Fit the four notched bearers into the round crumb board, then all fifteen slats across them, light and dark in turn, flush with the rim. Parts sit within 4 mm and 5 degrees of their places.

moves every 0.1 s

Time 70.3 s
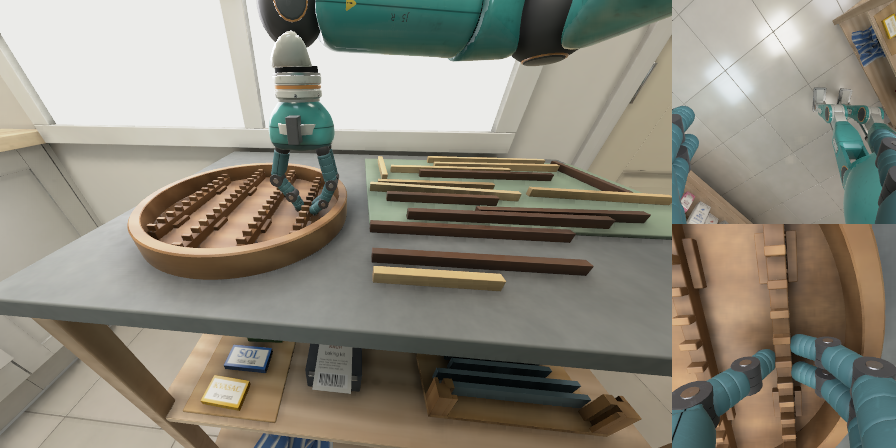C532 R488542333500600500600500490010t500486646i512512647m488513647e562484337 L394470191501600500569499572126t500575645i512426647m488426647e411447127 E454533

R500487500t500497500i500504500m500504500
R503478501500502500500t500493500i500508500m500508500
R518468506500511499500t500485500i500515500m500515500
R535465511500521498500t500478500i500522500m500522500
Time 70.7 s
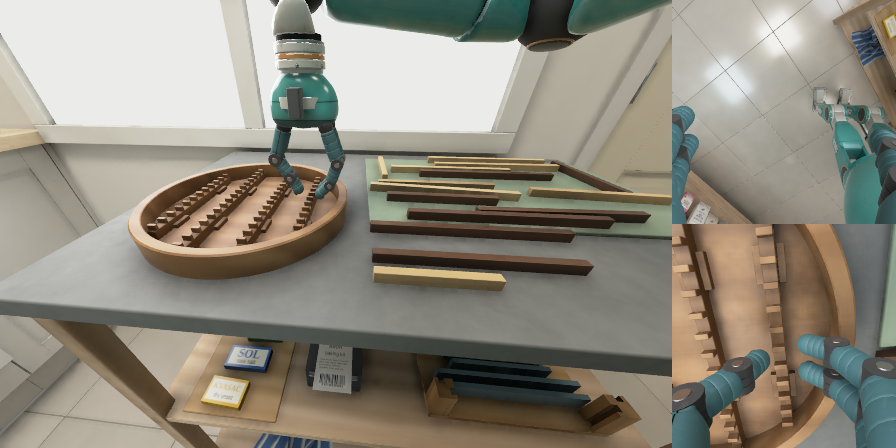C532 R491533334501600500599499484026t500478646i512521647m488521647e565479338 L394471191501600500569499572126t500575645i512426647m488426647e411447127 E454533

R550475516500527498500t500474500i500526500m500526500
R558489519499528498500t500480500i500520500m500520500e555469488
R562497520498528499500
R562499519499528499500
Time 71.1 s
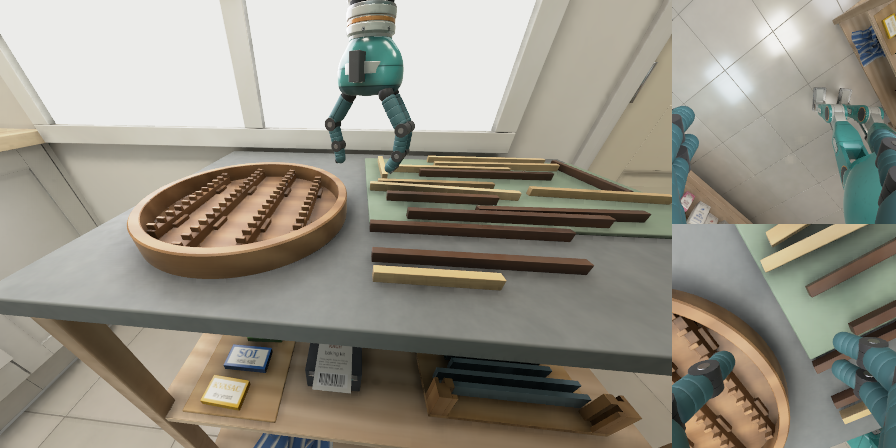C532 R515526342502600498584497445076t500453646i512546647m488546647e587465333 L394470191501600500569499572126t500575645i512426647m488426647e411446127 E454533

R561499519499528498500
R562500520498528498500
R562500521499528499500
R563500520499528499500
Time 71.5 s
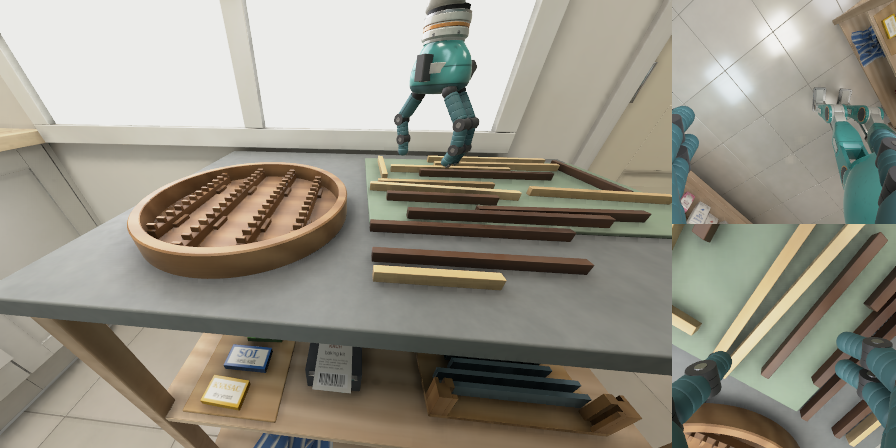C532 R538525350503600496558495419079t500451646i512547647m488547647e604447321 L394470191501600500569499572126t500575645i512426647m488426647e411446127 E454533

R563501520498528499500
R562502520498528499500
R561505520499528499500
R558507518499526499500
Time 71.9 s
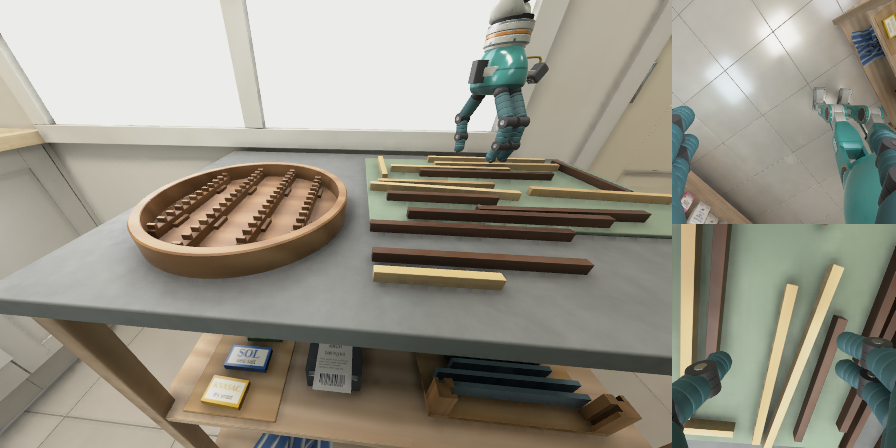C532 R568526360501600492514492401079t500451646i512547647m488547647e606433311 L394470191501600500569499572126t500575645i512426647m488426647e411446127 E454533

R545506514499520500500
R529505509499513500500
R514503504500506499500
hold
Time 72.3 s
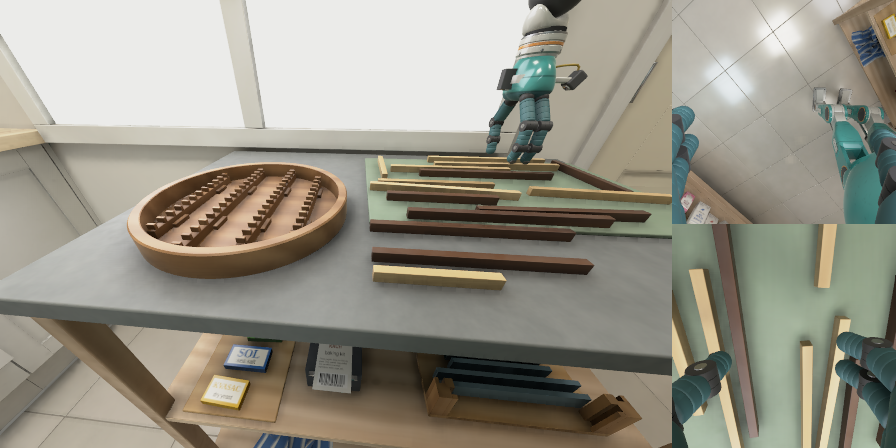C532 R582529365499600491493491401079t500451646i512547647m488547647e607432310 L394470191501600500569499572126t500575645i512426647m488426647e411446127 E454533

R500500500
R500500500500500500500
hold
R500502500
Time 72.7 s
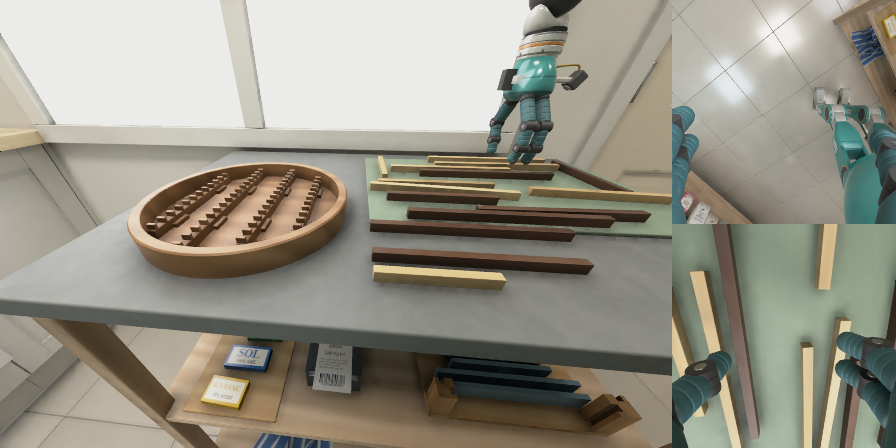C532 R583529365499600491493491401079t500451646i512547647m488547647e607432310 L394470191501600500569499572126t500575645i512426647m488426647e411446127 E454533

R499509500
R499517500
R500519500
R500517500
